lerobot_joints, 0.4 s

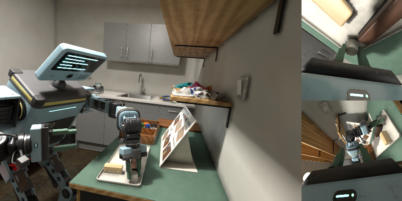R joints 107 85 -81 128 19 11 -25, 506 -230 1012, 60 80 1, 1 0 -100, 44. L joints 121 -7 -88 41 -96 75 -169, 674 -60 832, 20 -15 -97, 61 80 0, 35. Torso joints 314. Base. Camera 959 -644 1259, -37 92 -15, 92 39 9
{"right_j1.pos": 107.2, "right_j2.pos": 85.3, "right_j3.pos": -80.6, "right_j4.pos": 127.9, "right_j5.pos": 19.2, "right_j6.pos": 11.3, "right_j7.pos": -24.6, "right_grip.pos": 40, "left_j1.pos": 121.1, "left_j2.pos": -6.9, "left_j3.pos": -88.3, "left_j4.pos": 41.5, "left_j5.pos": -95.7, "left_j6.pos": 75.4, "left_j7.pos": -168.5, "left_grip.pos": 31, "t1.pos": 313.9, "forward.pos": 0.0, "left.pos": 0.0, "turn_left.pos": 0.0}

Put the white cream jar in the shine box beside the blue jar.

{"right_j1.pos": 107.2, "right_j2.pos": 85.3, "right_j3.pos": -80.6, "right_j4.pos": 127.9, "right_j5.pos": 19.2, "right_j6.pos": 11.3, "right_j7.pos": -24.7, "right_grip.pos": 40, "left_j1.pos": 126.1, "left_j2.pos": -1.3, "left_j3.pos": -86.5, "left_j4.pos": 52.9, "left_j5.pos": -94.0, "left_j6.pos": 80.5, "left_j7.pos": -162.8, "left_grip.pos": 22, "t1.pos": 314.0, "forward.pos": 0.0, "left.pos": 0.0, "turn_left.pos": 0.0}
